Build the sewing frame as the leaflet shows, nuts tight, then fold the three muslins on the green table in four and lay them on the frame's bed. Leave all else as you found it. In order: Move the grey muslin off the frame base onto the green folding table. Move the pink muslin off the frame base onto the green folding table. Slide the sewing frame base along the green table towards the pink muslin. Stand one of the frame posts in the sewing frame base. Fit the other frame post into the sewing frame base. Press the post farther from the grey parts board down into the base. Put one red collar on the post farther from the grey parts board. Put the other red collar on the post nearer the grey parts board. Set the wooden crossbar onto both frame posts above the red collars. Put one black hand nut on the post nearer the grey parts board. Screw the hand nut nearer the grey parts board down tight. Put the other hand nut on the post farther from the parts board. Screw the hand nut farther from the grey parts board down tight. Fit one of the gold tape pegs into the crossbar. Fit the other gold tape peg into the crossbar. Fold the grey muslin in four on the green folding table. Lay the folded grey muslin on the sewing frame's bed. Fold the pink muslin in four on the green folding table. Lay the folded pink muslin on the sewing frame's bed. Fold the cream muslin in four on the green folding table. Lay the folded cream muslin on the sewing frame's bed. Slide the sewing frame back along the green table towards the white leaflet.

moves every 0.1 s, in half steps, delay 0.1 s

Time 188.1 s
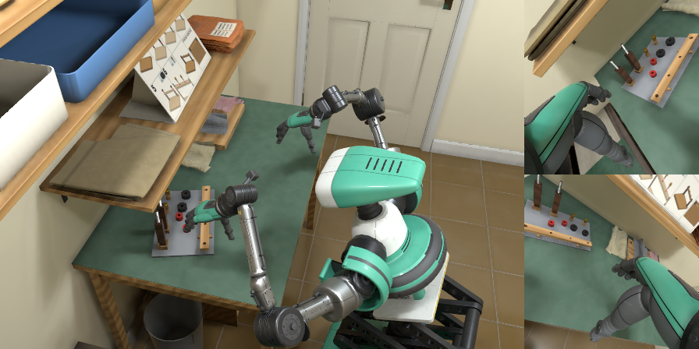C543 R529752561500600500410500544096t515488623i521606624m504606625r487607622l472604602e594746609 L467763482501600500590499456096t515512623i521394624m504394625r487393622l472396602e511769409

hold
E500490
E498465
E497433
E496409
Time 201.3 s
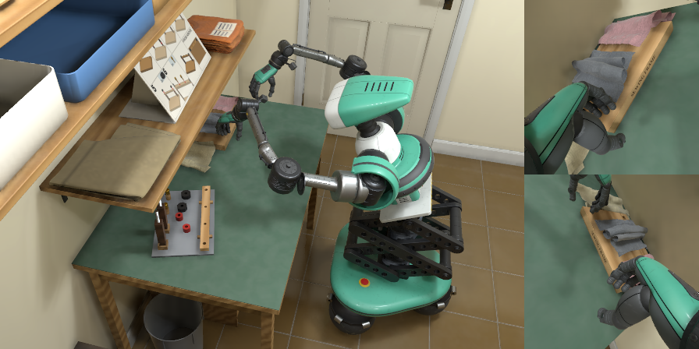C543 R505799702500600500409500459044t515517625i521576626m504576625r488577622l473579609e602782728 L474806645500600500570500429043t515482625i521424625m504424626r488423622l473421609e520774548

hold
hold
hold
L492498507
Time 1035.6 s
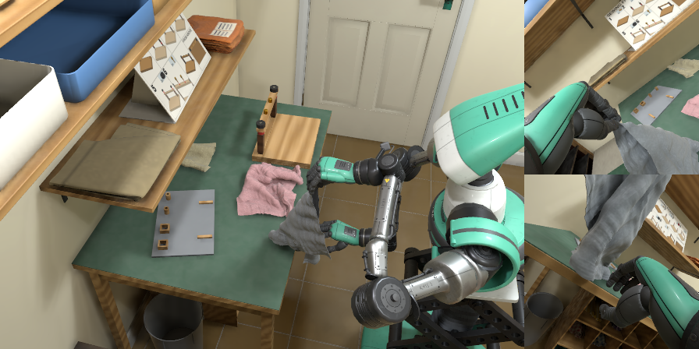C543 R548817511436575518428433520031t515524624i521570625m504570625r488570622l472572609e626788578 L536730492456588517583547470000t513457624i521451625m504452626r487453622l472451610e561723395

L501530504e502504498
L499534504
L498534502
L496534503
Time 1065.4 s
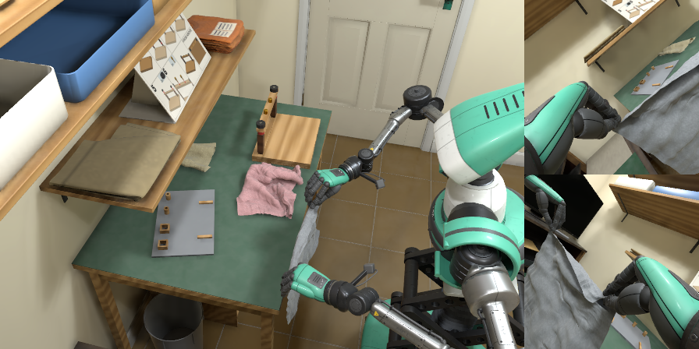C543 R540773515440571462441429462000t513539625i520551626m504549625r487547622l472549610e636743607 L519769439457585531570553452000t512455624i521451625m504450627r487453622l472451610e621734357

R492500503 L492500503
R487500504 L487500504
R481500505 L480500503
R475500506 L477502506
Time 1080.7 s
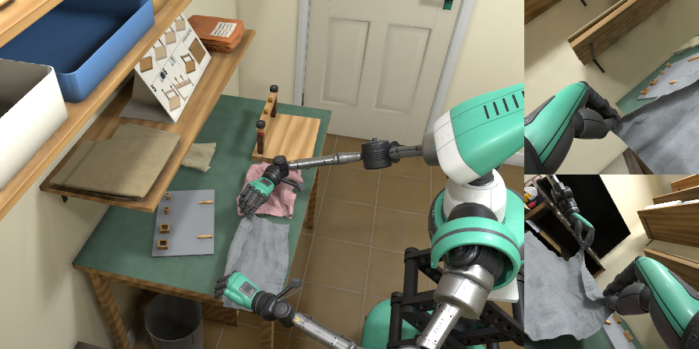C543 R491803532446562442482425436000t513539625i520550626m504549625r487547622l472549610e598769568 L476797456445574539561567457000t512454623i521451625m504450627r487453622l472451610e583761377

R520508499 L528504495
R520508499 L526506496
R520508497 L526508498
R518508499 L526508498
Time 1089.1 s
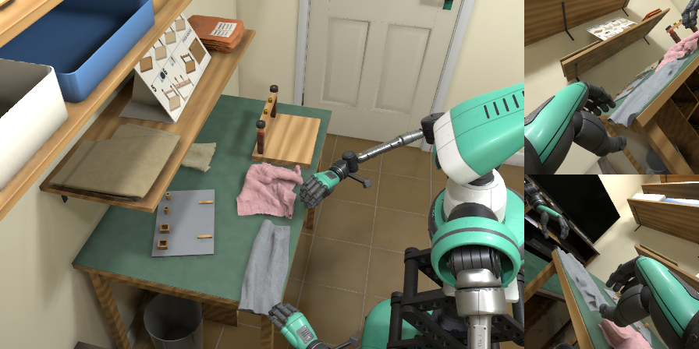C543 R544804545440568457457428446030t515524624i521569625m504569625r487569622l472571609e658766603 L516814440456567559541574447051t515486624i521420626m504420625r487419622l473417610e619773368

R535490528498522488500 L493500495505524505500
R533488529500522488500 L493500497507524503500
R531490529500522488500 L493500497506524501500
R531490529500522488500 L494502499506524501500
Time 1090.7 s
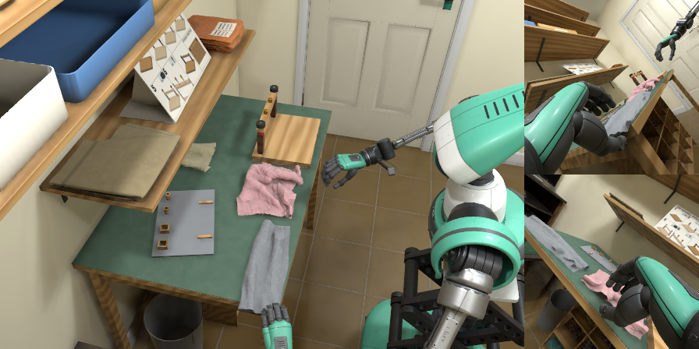C543 R562799564445582484422443476030t515524624i521569625m504569625r487569622l472571609e685749602 L513814441490556582507583444051t515486624i521420626m504420625r487419622l473417610e593779381

hold
B506505500
B516513500
B526522500
B531526500
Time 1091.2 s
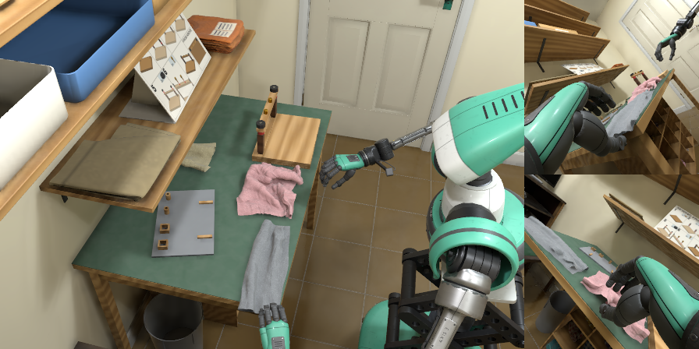C543 R559799563444581484422442477030t515524624i521569625m504569625r487569622l472571609e681749600 L510813439490556582506583444051t515486624i521420626m504420625r487419622l473417610e590779380

B531526500
B526521500
B516513500
hold
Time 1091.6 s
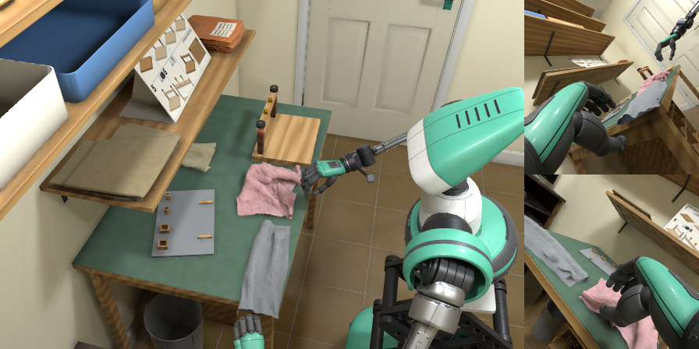C543 R543799556445582484421443476030t515524624i521569625m504569625r487569622l472571609e667749594 L494815432490556582507583445051t515486624i521420626m504420625r487419622l473417610e575779373

hold
hold
hold
hold
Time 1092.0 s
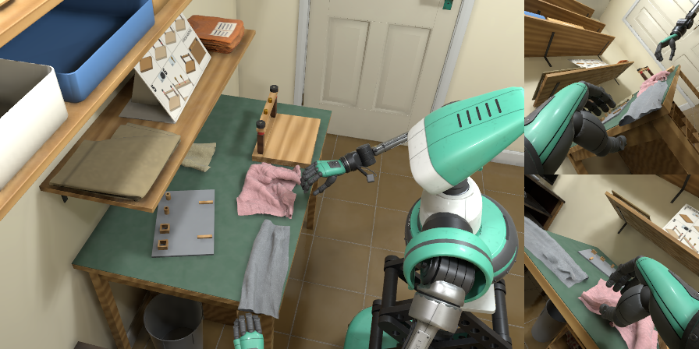C543 R544799556445582484422442476030t515524624i521569625m504569625r487569622l472571609e665749593 L495814433490556582507583444051t515486624i521420626m504420625r487419622l473417610e574779373

hold
hold
hold
hold
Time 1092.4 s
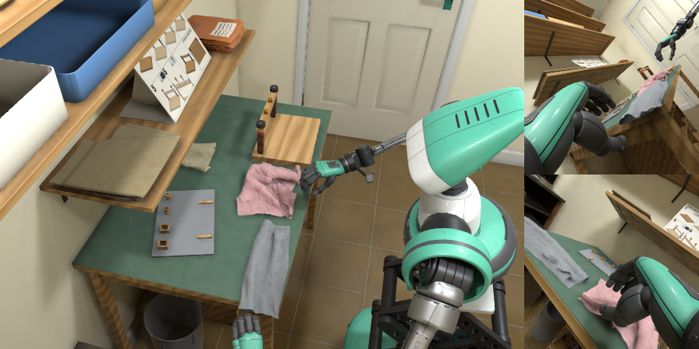C543 R543799556445582484422443476030t515524624i521569625m504569625r487569622l472571609e665749593 L494814432490556582507583444051t515486624i521420626m504420625r487419622l473417610e574779373

hold
L501502504500502500500
L503504508502506500500
L504508513502510500500
L505512519504514499500
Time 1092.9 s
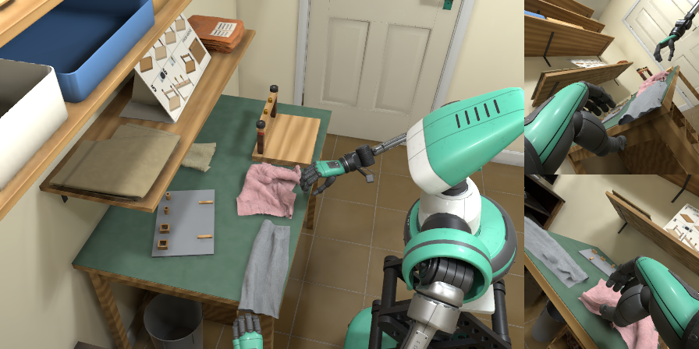C543 R543799556445582484422443476030t515524624i521569625m504569625r487569622l472571609e665749593 L494815433492556583506583445051t515486624i521420626m504420625r487419622l473417610e573779373

L508514523504516499500
L508514525504518499500
L506512525504518499500
L507508527504518499500
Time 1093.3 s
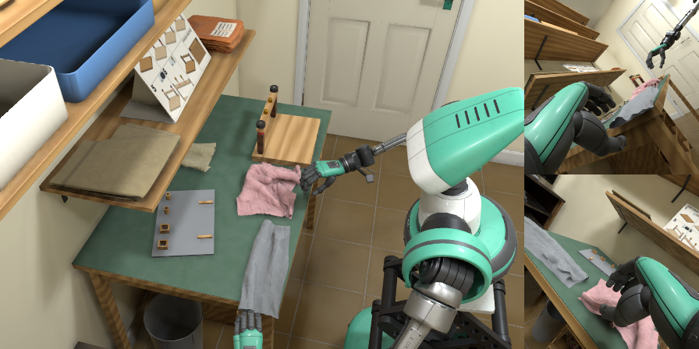C543 R543799556445582484422443476030t515524624i521569625m504569625r487569622l472571609e665749593 L496817438501553585500585447051t515486624i521420626m504420625r487419622l473417610e568781379

L507506527504518499500
L507504529504516501500
L507502531502512500500
L507502531
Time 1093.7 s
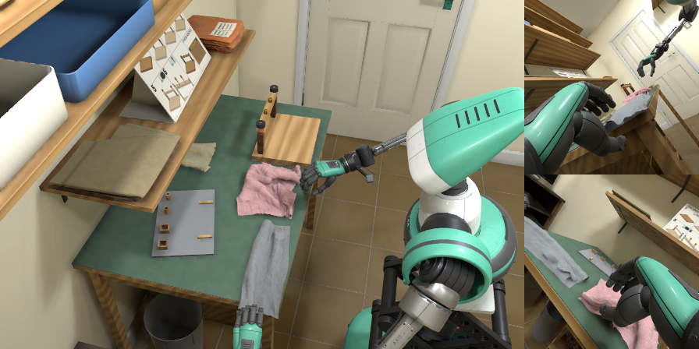C543 R543799556445582484422443476030t515524624i521569625m504569625r487569622l472571609e665749593 L498819444512550586493586450051t515486624i521420626m504420625r487419622l473417610e562782387

L508500535
L510500537
L508496537
L508498533
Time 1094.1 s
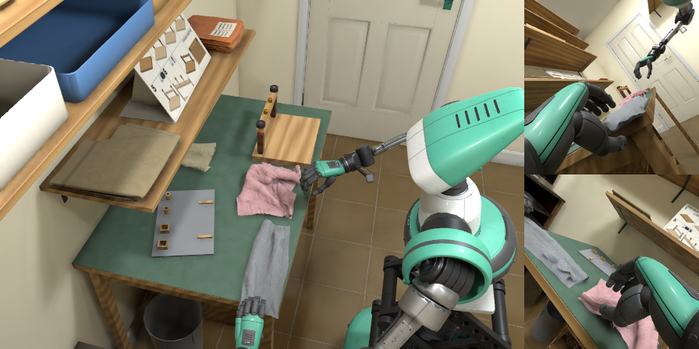C543 R543799556445582484422443476030t515524624i521569625m504569625r487569622l472571609e665749593 L500819451514550585492586450051t515486624i521420626m504420625r487419622l473417610e562783389

L507498527
L506496521
L504488513502500502500
L503480508
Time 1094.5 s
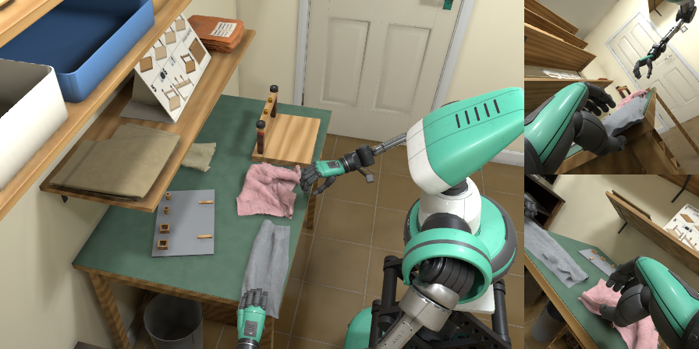C543 R543799556445582484422443476030t515524624i521569625m504569625r487569622l472571609e665749593 L501818457514550585492586450051t515486624i521420626m504420625r487419622l473417610e563785389

L501476504
L503476506
L503480508
L501486508
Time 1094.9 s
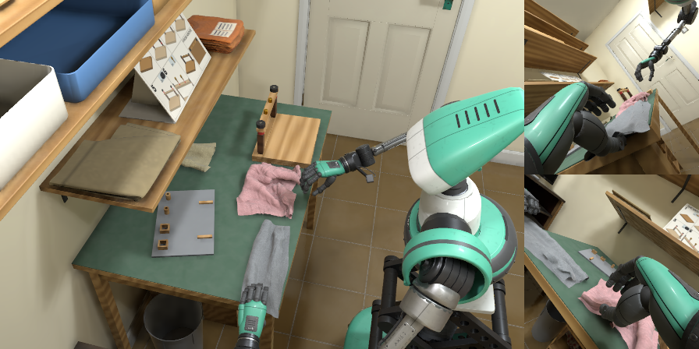C543 R543799556445582484422443476030t515524624i521569625m504569625r487569622l472571609e665749593 L501814458514550586492587451051t515486624i521420626m504420625r487419622l473417610e564784387

hold
L500498502
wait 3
Lt499499500
L500500502
hold
hold
L500502502i500503500m500503500r500503500l500501500
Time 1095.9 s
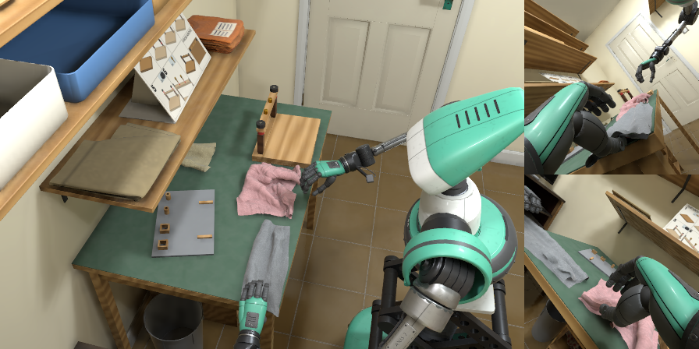C543 R543799556445582484422443476030t515524624i521569625m504569625r487569622l472571609e665749593 L502812459514550586492587451052t515487624i521420626m504420625r487419622l473417610e565784386

L500504500t500499500i500505500m500505500r500505500l500503500
L500506500i500505500r500505500
L500506498i500506500m500505500r500505500l500503500
L500506498i500506500m500505500r500505500l500503500
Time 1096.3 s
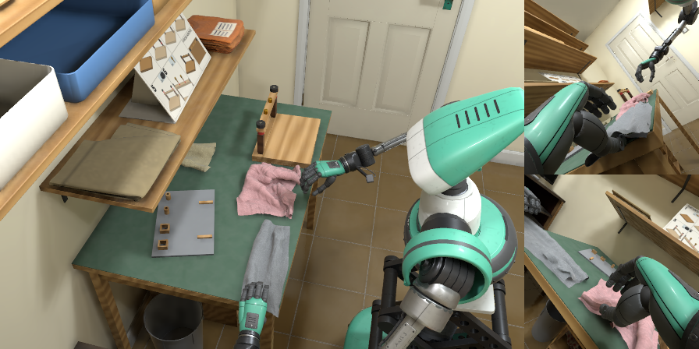C543 R543799556445582484422443476030t515524624i521569625m504569625r487569622l472571609e665749593 L502813459514550586492587451047t515487624i521425626m504424625r487424622l473420610e565784386

L500506498t500501500i500506500m500505500r500505500l500503500
L502504498t500501500i500506500m500505500r500505500l500503500
L502504498i500506500m500505500r500505500l500503500
L500504498i500506500m500505500r500505500l500503500
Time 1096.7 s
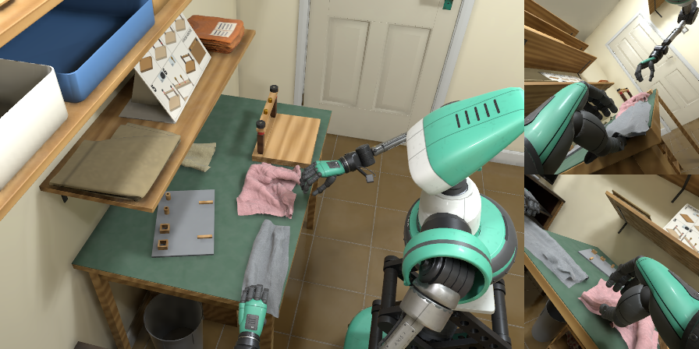C543 R543799556445582484422443476030t515524624i521569625m504569625r487569622l472571609e665749593 L502814459514550586492587451040t515486624i521432626m504430625r487430622l473424610e565784387

L500504498i500506500m500505500r500506500l500503500
L500504498i500506500m500505500r500505500l500504500
L500504498i500506500m500505500r500506500
L500504498i500506500m500505500r500506500l500504500
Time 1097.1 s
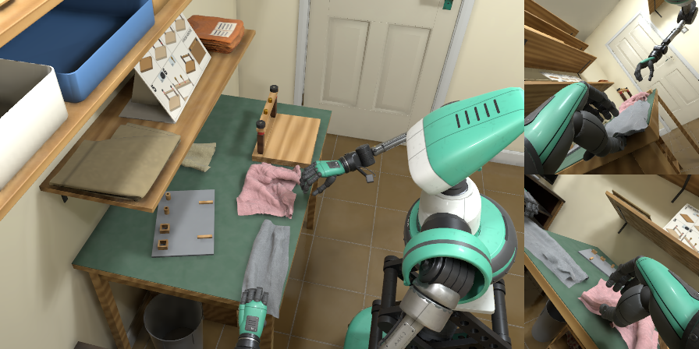C543 R543799556445582484422443476030t515524624i521569625m504569625r487569622l472571609e665749593 L502815458514550586492587451033t515487624i521440626m504437625r487437622l472428610e564784387

L500504498i500506500m500505500r500506500l500505500
L500504498i500507500m500505500r500506500l500505500
L500504498i500507499m500505500r500506500l500506500
L500506498i499507498m500505500r500506500l500506500
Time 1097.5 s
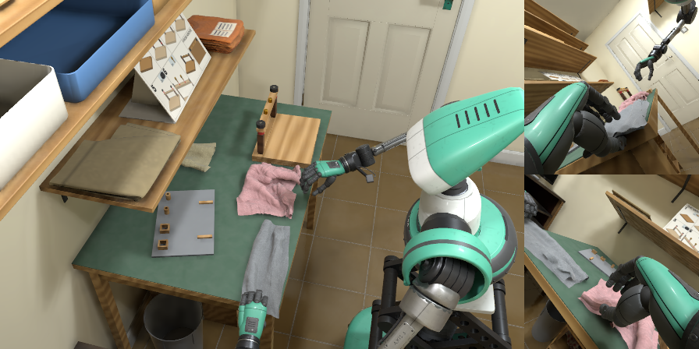C543 R543799556445582484422443476030t515524624i521569625m504569625r487569622l472571609e665749593 L501816458514550586492587451027t515487624i522447626m504443625r487444622l472433610e564785388

L502504498i499505498m500505500r500506500l500506500
L502502498i500503499m500505500r500506500l500506500
Lm500505500l500506500
Lm500505500l500506500
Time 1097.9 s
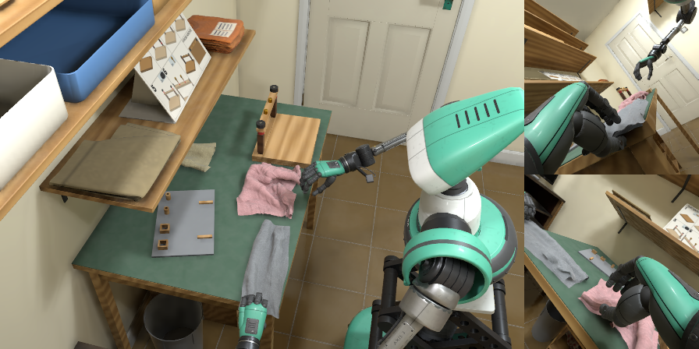C543 R543799556445582484422443476030t515524624i521569625m504569625r487569622l472571609e665749593 L502817457514550586492587451021t515487624i521453624m504449625r487451622l472441610e564785388

Lt500488499i500499500m500501499l501509499
Lt501479497i499504498m500502498
Lt502473495i499508497m500504497
Lt502479495i499509496m500505498
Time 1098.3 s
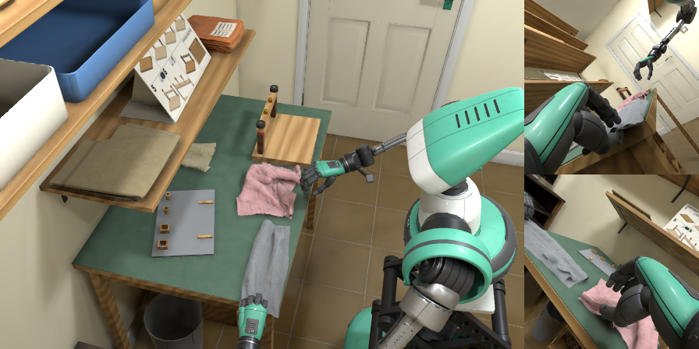C543 R543799556445582484422443476030t515524624i521569625m504569625r487569622l472571609e665749593 L502817457514550586492587451004t515473623i521455623m504452624r487453622l473450609e564785388

Lt501487497i499506497m500504499
Lt500492499i499503499m500503500
Lt500496500i499501500m500502500
hold
Lt500495499m500501500
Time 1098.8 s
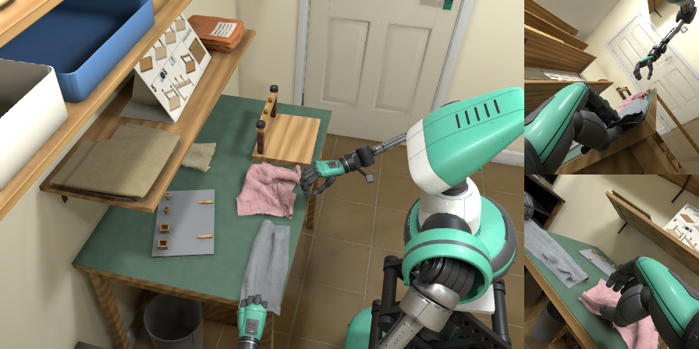C543 R543799556445582484422443476030t515524624i521569625m504569625r487569622l472571609e665749593 L502817457514550586492587451000t516470623i521455624m504455624r487453622l473451609e564785388

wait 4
L500498500
L500496498
L499494496
L499494496t500493499i499502499
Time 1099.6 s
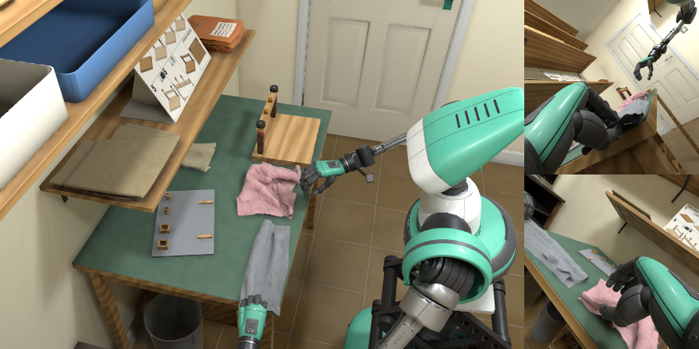C543 R543799556445582484422443476030t515524624i521569625m504569625r487569622l472571609e665749593 L501816457514550586492587451000t516470624i521456624m504454625r487453622l473451609e564784388

L500494498t500492498i499503499
L500492500t500491498m500502499
L500492500t501490497i500504498
L500494500t501489497m501503498
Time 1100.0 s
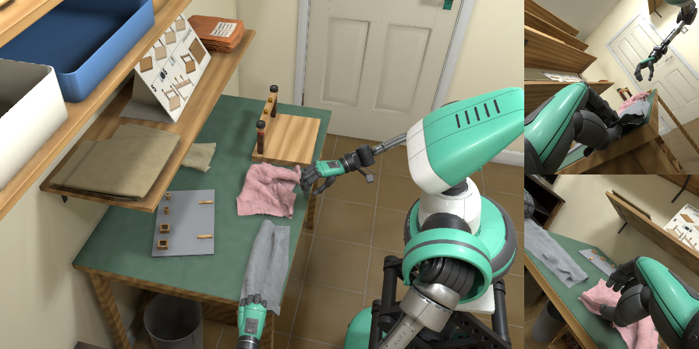C543 R543799556445582484422443476030t515524624i521569625m504569625r487569622l472571609e665749593 L501815457514550586492587451000t516469624i521455624m504454625r487453622l473451609e564784387

L500496500t501488496i499506497
Lt501487496
Lt501487496i498507497m500504498
Lt501486496i499508497
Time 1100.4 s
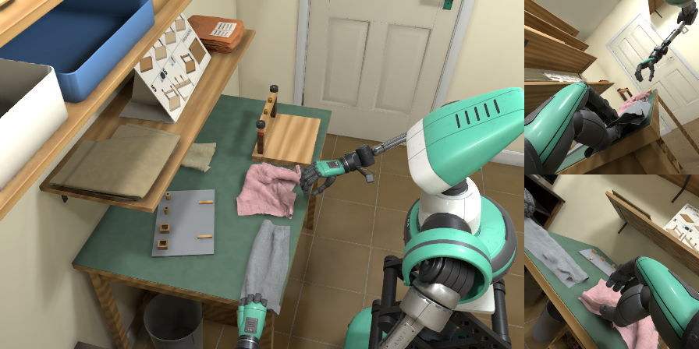C543 R543799556445582484422443476030t515524624i521569625m504569625r487569622l472571609e665749593 L501814457514550586492587451000t516468623i520454624m505454625r487453622l473451609e564784387

Lt501485495i500509496
Lt501483495i500510496
Lt501482494
hold
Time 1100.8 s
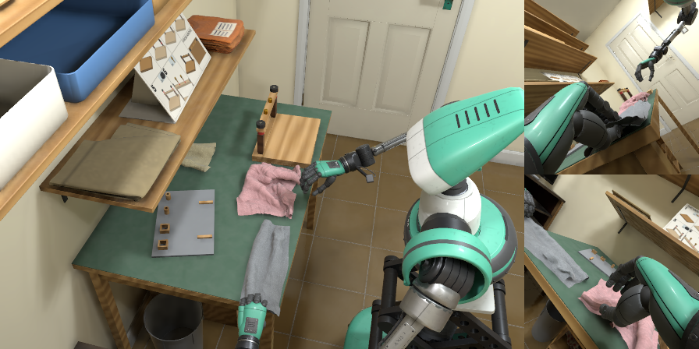C543 R543799556445582484422443476030t515524624i521569625m504569625r487569622l472571609e665749593 L501814457514550586492587451000t516469624i523456624m504454625r487453622l473451609e564784387

Li497508496m501505497
hold
L502498502
L503494504
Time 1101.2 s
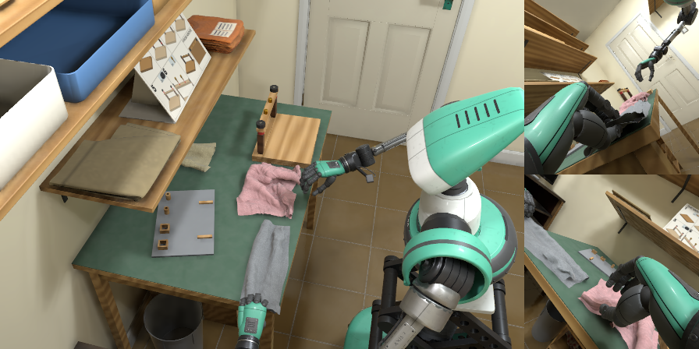C543 R543799556445582484422443476030t515524624i521569625m504569625r487569622l472571609e665749593 L501814457514550586492587451000t516468623i524455624m504454625r487453622l473451609e564784387

L503488506500498500500
L502480510
L504474513502498500500
L505468519504498499500
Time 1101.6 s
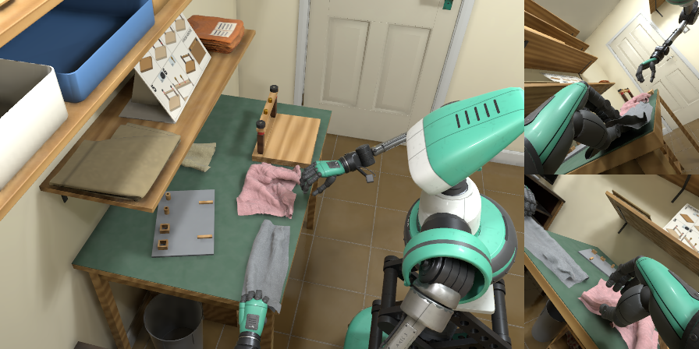C543 R543799556445582484422443476030t515524624i521569625m504569625r487569622l472571609e665749593 L502812458513550586492587451000t516468623i524455624m504454625r487453622l473451609e565784385

L508464521504496499500
L508458525504496499500
L509456527504496499500
L509452529506496499500
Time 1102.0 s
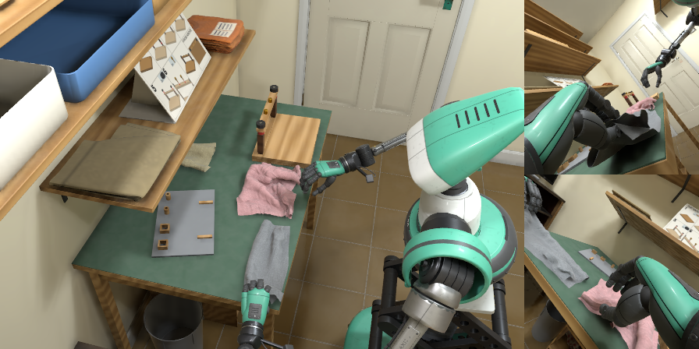C543 R543799556445582484422443476030t515524624i521569625m504569625r487569622l472571609e665749593 L503804463511547587494588453000t516468623i524455624m504454625r487453622l473451609e568783382

L509452529506496499500
L509454531504494499500
L509454531504494499500
L509454531506494501500
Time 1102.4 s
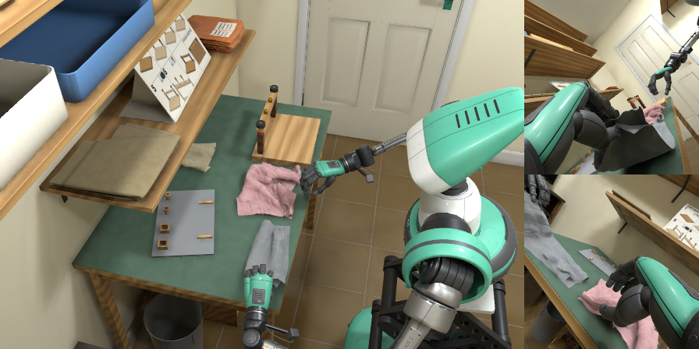C543 R543799556445582484422443476030t515524624i521569625m504569625r487569622l472571609e665749593 L505794469508545589496589455000t516468623i524456624m504454625r487453622l473451609e569783380

L510456533506492501500
L510456533506488501500
L510456533506488499500
L510456535506490499500e511510502
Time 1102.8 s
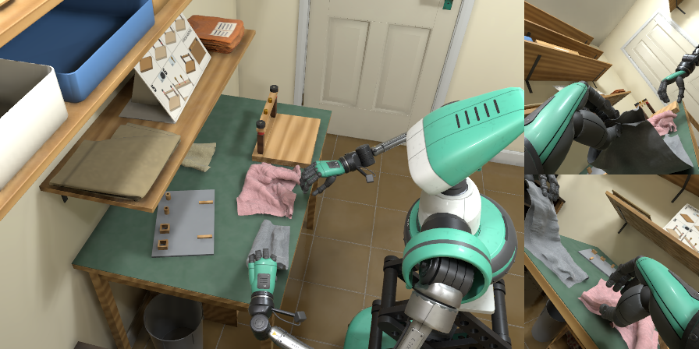C543 R543799556445582484422443476030t515524624i521569625m504569625r487569622l472571609e665749593 L506785476502541591499591459000t516468623i524456624m504454625r487453622l473451609e571783379

L510456535506490501500
L510458535506488501500
L512458534506488501500
L512456534506490501500
